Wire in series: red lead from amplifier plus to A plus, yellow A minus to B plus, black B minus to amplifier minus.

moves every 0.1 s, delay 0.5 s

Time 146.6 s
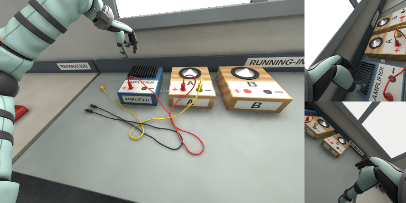C543 R608523254500600500533500595080t513490603i518589604m503590605e624524177 L470537356497600504434501425019t513483604i513439605m506464562e404523293 E520525

L459529511514506512500
L465537510514506512500
L471543507514505511500
L477544505513505510500
L483542503511504508500
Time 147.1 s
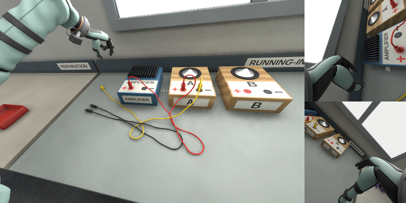C543 R608523254500600500533500595080t513490603i518589604m503590605e624524177 L443541365475592529426501433019t513483604i513439605m506464562e392527284 E520525

L488536502507503505500
L492526502
L495514501501500501500
L498504499
L500499499
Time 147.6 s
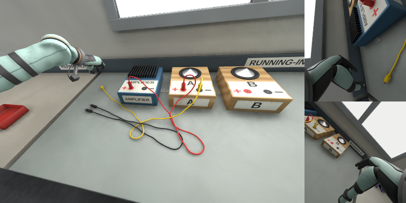C543 R608523254500600500533500595080t513490603i518589604m503590605e624524178 L426563371461575554419500441019t513483604i513439605m506464562e382530274 E520525

hold
hold
hold
hold
L501499499
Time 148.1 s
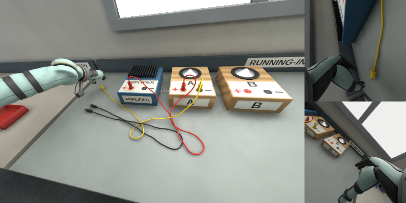C543 R608523254500600500533500594080t513490603i518589604m503590605e624524177 L423573372459571558418500442019t513483604i513439605m506464562e382531273 E520525

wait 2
L500498498
hold
L500498499
L499505500t500499500
L498516501t500495499i500504499m500500499e502503504
L497522500t500498500i500501500m499500500
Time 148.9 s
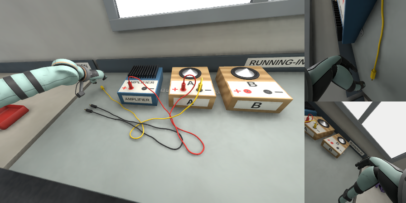C543 R608523254500600500533500594080t513490603i518589604m503590605e624524177 L423573372459571558418500442019t513483604i513439605m506464562e382531273 E520525

L498519500t500498500i500501500
L499515499t500495500i500504500m500500498
L500509499t500501500i500499500m500499500
L500506499t500496500i500504500m500500499
L500504499t500503500i500499500m500500501
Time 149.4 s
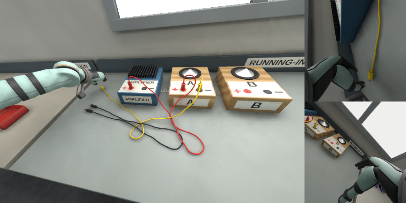C543 R608523254500600500533500594080t513490603i518589604m503590605e624524177 L423578373459571558418500442016t513481604i513440605m506464562e382532274 E520525

L500502499m500500501
L500501499
Li500498501
Lt501502501
Lt501497501i500502501
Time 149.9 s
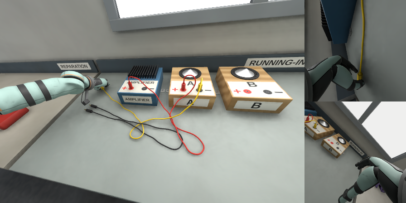C543 R608523254500600500533500594080t513490603i518589604m503590605e624524178 L422586373459571558418500442013t513478604i513442605m505463561e382534275 E520525

Lt501496500i500504500
Lt501495500i500505500
Lt501494500i500506500
Li501506500
Lt501495500i501507500
Lt501494500i501508500
Li501509499
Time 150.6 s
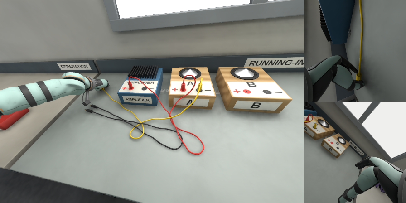C543 R608524254500600500533500594080t513490603i518589604m503590605e624524178 L422586373459571558418500442013t512479605i512443605m505463562e382535276 E520525

Lt500498500i501509499
Lt501496498i502509497
Lt501492497i502512496m500500497
Lt501491497
L498501499t501490497i502512496
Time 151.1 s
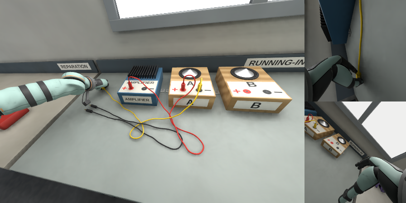C543 R608523254500600500533500594080t513490603i518589604m503590605e624524178 L422586373459571558418501442005t512473605i513447607m505463562e382535276 E520525

L498499499m500500497
L498494499499500500500
L499487499498499498500
L499477500495496496500t500493498i501508498m500500497
L499469500491493493500t500494499i501507499
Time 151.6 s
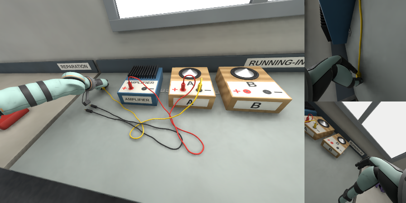C543 R608523254500600500533500594080t513490603i518589604m503590605e624524178 L422586373460571558418501442003t513472604i513449606m505463560e382535276 E520525

L500466500488492491500m500500499
L500468501488491490500t500493498i501507498
L500476501491493492500m500500501
L500488499496497496500
hold
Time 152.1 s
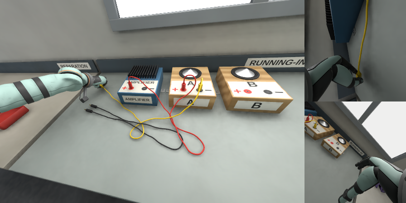C543 R608523254500600500533500594080t513490603i518589604m503590605e624524177 L422579373460576552421500439003t513472605i513450606m505463557e383532275 E520525

hold
L499499499500500500500
hold
hold
L500498499
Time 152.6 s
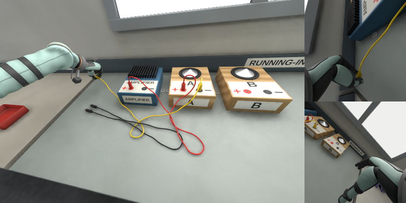C543 R608523254500600500533500594080t513490603i518589604m503590605e624524177 L422568373466587535428500431003t513473605i513451606m505463556e385531278 E520525

L501496499t500491498i501508498
L507483497498499498500t501489497i502509497
L513469495496497496500i502510497m500500499
L520459494495495494500m500500498
L525455492493494493500
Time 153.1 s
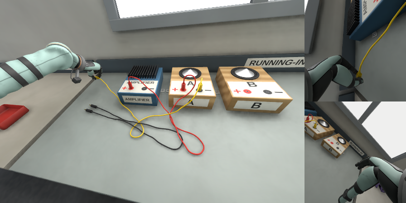C543 R608523254500600500533500594080t513490603i518589604m503590605e624524177 L422568373466587535428500431003t513473605i513451606m505463557e385531278 E520525

L531456490493494492500m500500498
L535461489493494492500e521489516
L540468487493494491500t501489497i501511497
L545475485493494491500t501487496i501512496m500499499
L547483485494494491500t501485495i502514495
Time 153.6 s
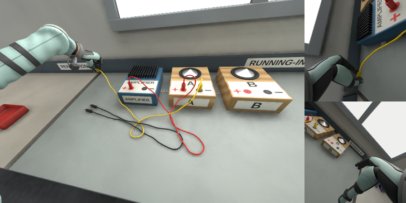C543 R608523254500600500533500594080t513490603i518589604m503590605e624524177 L430552371472592526433500426003t513472605i514451606m505463555e390529282 E520525

L548489485494494491500t502484494i503516494
L549494484494494491500t502482494i503517494m500500499
L549497483494494491500t502481493i503518493
L549498483494494490500
L549498484494494490500i502519492
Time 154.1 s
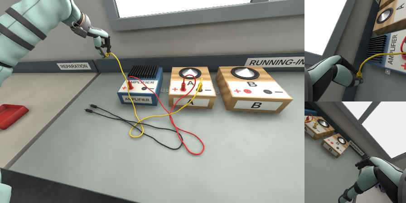C543 R608523254500600500533500594080t513490603i518589604m503590605e624524177 L454537363485598511442500419003t513472605i513451606m505462553e401523290 E520525

L550499484495494490500
L549499484495494489500
L549498483496494489500t505482493i502518492
L548499483496494489500e525496507
L548499483496494489500
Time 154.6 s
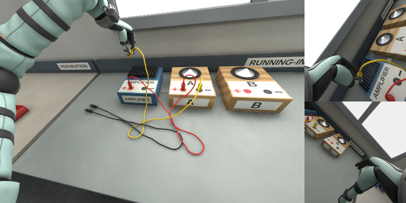C543 R608523254500600500533500594080t513490603i518589604m503590605e624524177 L481536354502600498452500412001t511471604i518451607m505462553e412521296 E520525

L549498483496494489500
L549499484496494489500
L548499484496494489500
L548499483497494489500
L549499483497494489500
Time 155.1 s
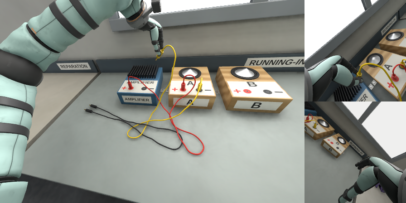C543 R608523254500600500533500594080t513490603i518589604m503590605e624524177 L510536345522597491462500407002t514472605i514452606m505462552e426519301 E520525

L548499483498494489500
L548500483498494489500
L548503483498494489500
L547507483498494488500
L544515484499494488500
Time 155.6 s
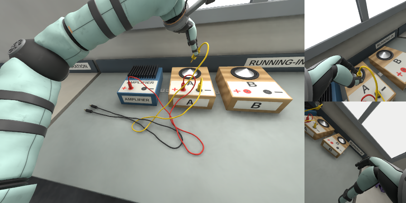C543 R608523254500600500533500594080t513490603i518589604m503590605e624524177 L538536337541590488473499404002t514472605i514452606m505462552e443518303 E520525

L540523486499494489500
L531529489499494490500e523517498
L520533492499495491500
L510530494500497494500t501484495i502515495
L504524497500499497500t500490497i502512496
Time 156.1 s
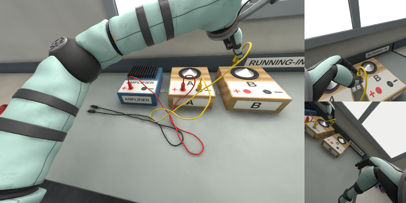C543 R608523254500600500533500594080t513490603i518589604m503590605e623524178 L565540328560579491485500401002t514472605i514452606m505462552e462521301 E520525

L501513498t499491498i501510497
hold
L499499499m500500501
Lt501490497
L498499500
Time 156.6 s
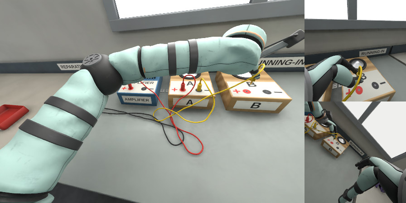C543 R608523254500600500533500594080t513490603i518589604m503590605e623524177 L576556324570571494492500400002t514472605i513451606m505462552e469530302 E520525

hold
hold
hold
L498498499
L497498499
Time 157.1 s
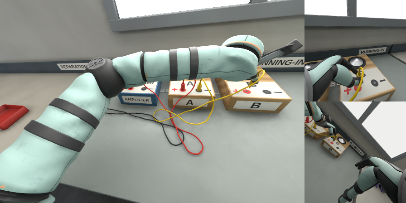C543 R608524254500600500533500594080t513490603i518589604m503590605e623524178 L577558324570571494492500400003t512473605i513451606m505462553e469531302 E520525

hold
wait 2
L498501499
L498504498
L498505498
L499504499
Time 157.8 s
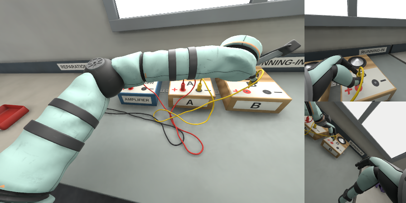C543 R608524254500600500533500594080t513490603i518589604m503590605e623524177 L576558324570571494492500400003t512473605i513451606m505462553e469531302 E520525

L499503499
L499503499
L498503499
L498503500
hold
Lt502489497
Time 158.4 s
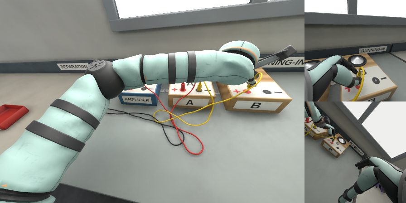C543 R608524254500600500533500594080t513490603i518589604m503590605e623524177 L576561324570571494492500400003t512473605i513451606m505462553e469533302 E520525

Lt501487496i502512496
Lt501486495i502514495
L499500499t501482493i503518492
L499502499t503473488i506527486
L499505499t504467483i506533480
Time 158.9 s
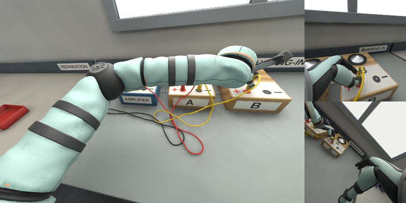C543 R608524254500600500533500594080t513490603i518589604m503590605e623524178 L576562324570571494492500400003t513472605i513451606m505462553e468534303 E520525

L499507500t504466482
L499510500m500500499
L499509500
L499510499
hold
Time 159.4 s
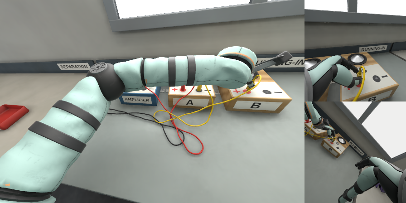C543 R608524254500600500533500594080t513490603i518589604m503590605e623524178 L576563324570571494492500400002t514472605i517453606m505462553e468535303 E520525

L500508499
hold
hold
L501504499t499475489i505526487
L501501499t499491497i501509497
